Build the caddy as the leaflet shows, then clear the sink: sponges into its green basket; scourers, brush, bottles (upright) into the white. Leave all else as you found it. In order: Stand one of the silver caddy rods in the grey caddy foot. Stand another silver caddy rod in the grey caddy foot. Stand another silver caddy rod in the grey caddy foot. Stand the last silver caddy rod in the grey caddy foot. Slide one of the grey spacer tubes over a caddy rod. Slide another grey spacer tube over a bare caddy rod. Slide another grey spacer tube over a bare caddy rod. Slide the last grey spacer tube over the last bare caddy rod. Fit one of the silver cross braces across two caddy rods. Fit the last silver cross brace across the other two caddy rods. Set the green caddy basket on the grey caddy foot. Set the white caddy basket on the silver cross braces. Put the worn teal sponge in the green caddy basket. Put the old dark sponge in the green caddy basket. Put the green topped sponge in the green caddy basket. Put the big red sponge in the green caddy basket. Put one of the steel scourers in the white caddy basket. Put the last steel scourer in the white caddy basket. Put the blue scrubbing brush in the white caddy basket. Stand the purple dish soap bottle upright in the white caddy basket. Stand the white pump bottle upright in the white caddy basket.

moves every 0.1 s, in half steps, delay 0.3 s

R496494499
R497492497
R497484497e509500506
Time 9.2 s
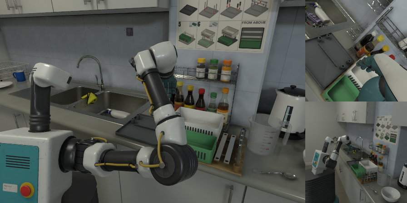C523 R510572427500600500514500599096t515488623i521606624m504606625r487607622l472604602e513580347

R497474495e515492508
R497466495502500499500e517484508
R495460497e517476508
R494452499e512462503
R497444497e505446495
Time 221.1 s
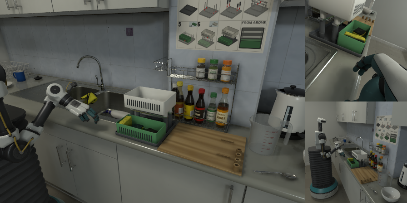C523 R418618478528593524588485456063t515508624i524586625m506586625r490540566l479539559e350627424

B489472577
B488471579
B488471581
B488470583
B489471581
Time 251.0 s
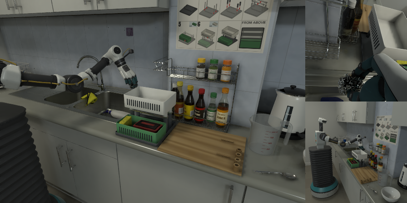C523 R471589538510594531564518425017t514527625i524559626m506559625r490542557l478541552e393573494

R561456400499496496500i500496499l500499502
R559468393497496495500t501507499
R557484390495496495500t501508499l501500500
R553506391493498494500r500500499
R544528402491498496500t501507499
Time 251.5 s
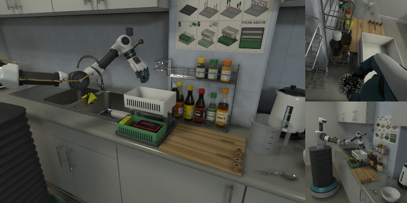C523 R490573514512594532567516428019t515526625i524559626m507560625r490541562l478540556e406566481

R526550434493498496500
R510562465t501506499m499497500r500500501l500500501
R501560486
R497550495t500506499r500500502
R496544499m500497499l500500501
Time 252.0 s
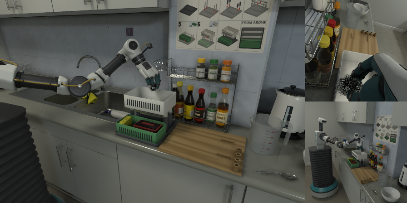C523 R503578489514595527570510429019t515526625i524559626m507560625r490541562l479540556e414569462

R496534499
R496516499r500500501
R497502497l501500501
hold
hold
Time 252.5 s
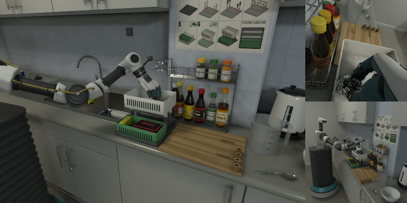C523 R504593487515595527570509429019t514525625i524559626m506560626r490541564l478540557e413577455

R496496499t501505499i499497499m500498499
Rt501500499i500505500m500505499r500500501
Rt501491499i500516500m500516499l500500501
Rt501488499i499521499m500520499r500500501
Rt500489499i499518498m500517499
Ri499510499m500509500
Rt500498500i500503500m500503500
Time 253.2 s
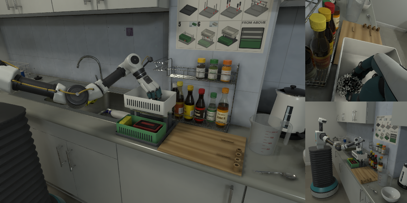C523 R504593487515595527570509429030t515521625i525566627m506566626r490541565l479539559e413577454

Ri500499500
R496490499m500499500
R496468499i500499500
R496446499498500500500
R493428502498498500500
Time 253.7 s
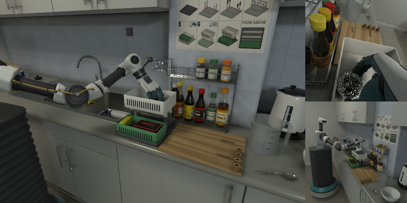C523 R504593487515595527570509429056t515511624i524583625m506583625r490541566l479539559e413577454

R487426513498492500500
R470438538497480497500
R458456556495472495500
R461476552497474495500
R471488536499482498500
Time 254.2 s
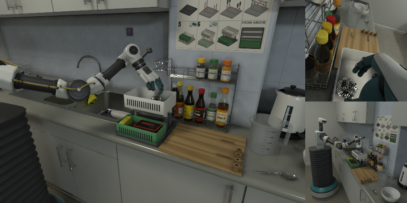C523 R503580488514595526572508431055t515512624i524582625m506582625r490541566l479539559e414571460

R484496517500492500500
hold
hold
hold
R490498526498486500500t500494500i500507500m500507500
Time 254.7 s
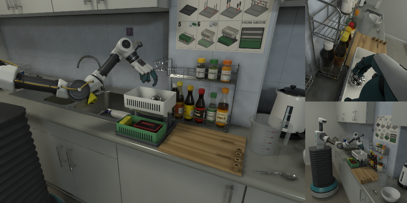C523 R495575499512596526583504445055t515512624i524582625m506582625r490541566l479539559e412573464

R482502557495472497500
R471516586489458495500
R464530600485446494500
R457542603482440496500t500499500
R454552596482440496500
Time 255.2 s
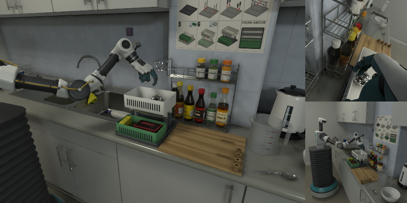C523 R494575505510596526588503453064t515508624i524587625m506587625r490541566l479539559e411574467

R450568587482438496500
R448578578482438496500
R448584570483440494500
R446592563483440494500
R444602554482440496500
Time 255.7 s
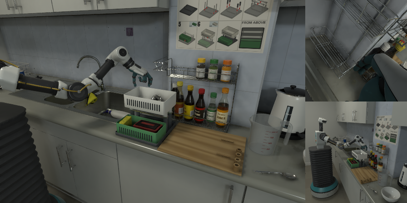C523 R483589531503599513600496505068t515505624i524588625m506589625r490541566l479539559e402581477

R444604546484442496500
R446604538485444492500
R446606534488442491500
R445608532488442489500
R445608530489444487500
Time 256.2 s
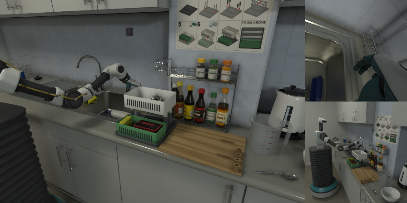C523 R469615547504600498581498558068t515505624i524588625m506589625r490541566l479539559e393592479

R447606532490444483500
R453596532490448481500
R470576522495466486500
R486554509498484491500
R496526501501494496500
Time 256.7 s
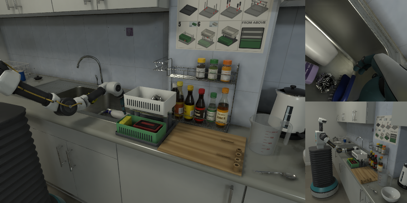C523 R456645556519598491540500592068t515505624i524588625m506589625r490541566l479539559e384601479

R496506499
hold
hold
R500502502499510498500
R501510502497520495500
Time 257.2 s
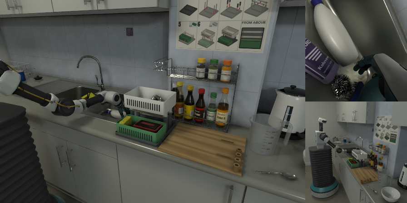C523 R452658559527596493524500597068t515505624i524588625m506589625r490541566l479539559e380602481

R501522502497522495500
R504534501499520496500
R500538500499512496500
R498534500
R496518499
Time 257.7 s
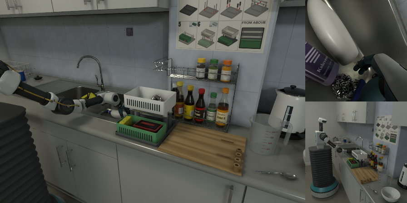C523 R453662559528595488535501594068t515505624i524588625m506589625r490541566l479539559e379600485

R496502499
hold
hold
hold
hold
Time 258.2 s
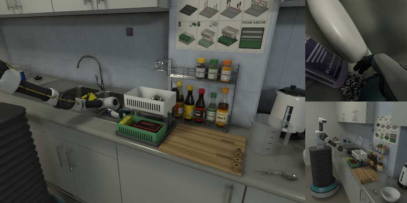C523 R453669560529595486540501592068t515505624i524588625m506589625r490541566l479539559e378596490

Rt500512500i500488500m500488500
hold
Rt500511500i500488500m500488500
Rt500510500i500488500m500488500
Rt500509500i500488500m500488500
Rt500510500i500487500m500487500
Rt500511500i500494500m500494500
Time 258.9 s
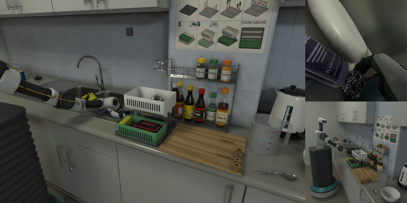C523 R453669560529595486540501592046t515516624i524577625m506577625r490541566l479539559e378596490

Ri500496499m500496499
Rt501508498i499494499m500494498
Rt501512497i499490498m499491497r500500497l500500498
Rt501515496i499489498m499490497
Rr500500497l501500497
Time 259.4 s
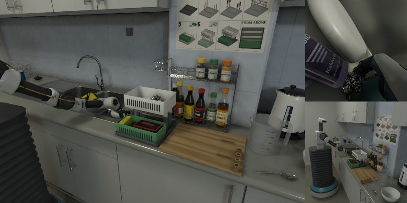C523 R453669560529595486540501592027t515524626i524566626m507566626r490541566l479539559e378596490

R499486498m500493498r500500497
R497470497t501512497i499494498l501501498
R497450497i499494498m500494498r500500497l500500498
R497434497t501512497i499493498m500494498l500500498
R498418493500502502500r500501497l500500498
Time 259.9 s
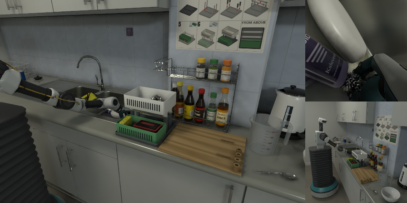C523 R453669560529595486540501592015t515529624i524559625m506560625r490541562l479539556e378596490

R497408489498502501500t501511497l500501498
R500396484496502501500t501510497i499495498r500501498l500501498
R500386475493504502500t501508498i499496499m499496498r500501498
R504380468491508502500t501507499m499496499l500501499
R505382460491510502500t501507499
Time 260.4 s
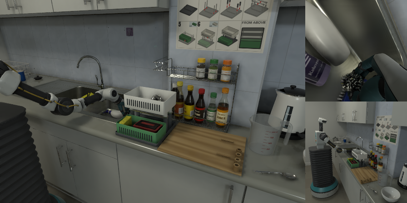C523 R453651559529595486541502591013t515530624i524558625m507558625r490541558l479540553e378602483

R509384453491512502500i499496499r499501500
R511386447490516500500t501507499m500496499r499500501l500500501
R512388441490518498500t500506499m500497499r500500502l501499502
R515390436492520498500t500506499i500497499r500499503l501499503
R519394429494526499500t500506499r500499504l501499503
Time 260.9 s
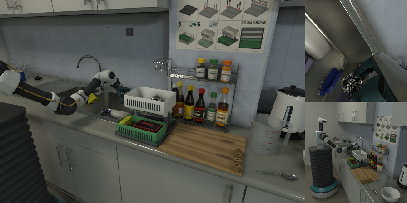C523 R454621549526594478547508588016t515528625i524559626m506559626r490542556l478542551e384599481

R520400427495530497500m500497499l500499503
R525406422497532495500t501506499r500499503
R530412417499536494500l500499502
R540420409502542490500m500497499r500500502
R551432407505548487500t500506499
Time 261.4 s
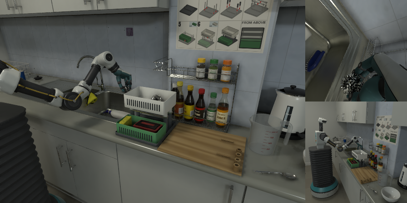C523 R459594531522592467564511576018t515526625i524559626m506559626r490541561l479540555e393592479

R561450408508550485500l501500501
R571468408508552483500r500500501
R580486408510552484500
R581502412510548484500
R581516412510546484500
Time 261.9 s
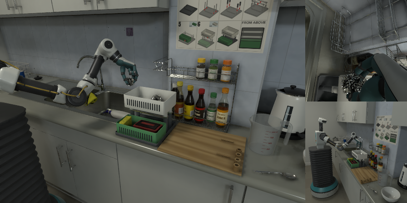C523 R471576508517591463589502545019t515526625i524559626m506559626r490541563l478539557e404584471

R578526414512544486500
R566534423509538490500
R547536441506528491500
R527542463503516495500r500500501
R508544483503506497500
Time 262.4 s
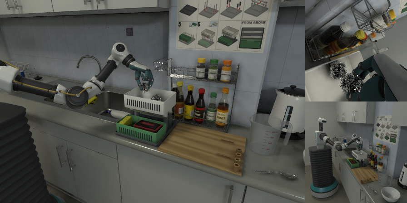C523 R493578484513593466599487501019t515526626i524559626m506559626r490541564l479539558e412579456

R497544497
R496542499
R496530499
hold
hold
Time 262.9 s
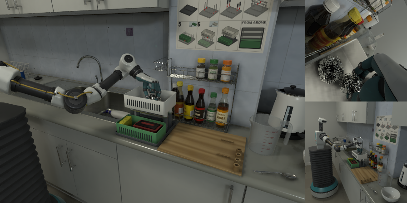C523 R501590476512594467598483487019t515526626i524559626m506559626r490541565l479539558e412581449

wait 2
Rt501506499i499497500m500497499l500500501
Rt500501499i500503500m500503499
Rt500493499i500514500m500514499r500499501
Rt500488499i499518499m500521499l500500501
Rt501489499i499518499m500518499
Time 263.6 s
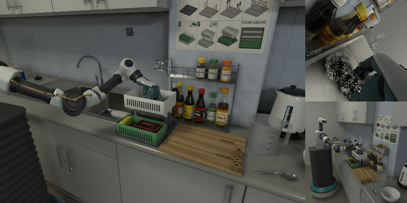C523 R501594476512594467598483487019t515526626i524560626m506559626r490541565l479539558e412583448

Rt501492499m500511499
Rt500497500i500505500m500504500
Ri500501500m499500500
R496494499m500499500
R496476499
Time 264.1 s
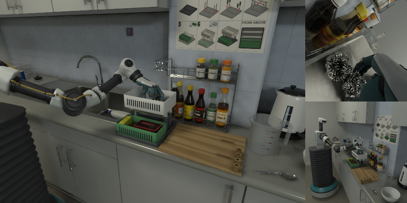C523 R501594476512594467598483487054t515512624i523581625m507582625r490540566l478539560e412583448

R498456500
R498436500
R496428501498502500500
R486430515499510494500
R478440532503518488500
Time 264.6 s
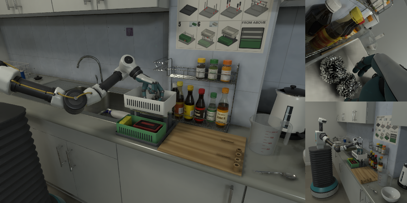C523 R501589476512594467598483487056t515512625i524582625m506582625r490540566l478539560e412581449

R477458536503516488500
R481472528502512492500
R488486514
hold
R497496497
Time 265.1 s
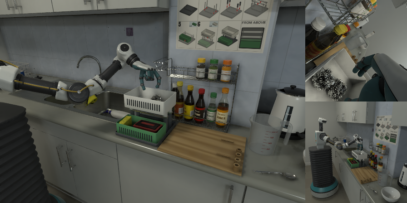C523 R497574482515593467594477477056t515512625i524582625m507582625r490540566l478539560e411576462

hold
hold
hold
R496496501
hold
hold
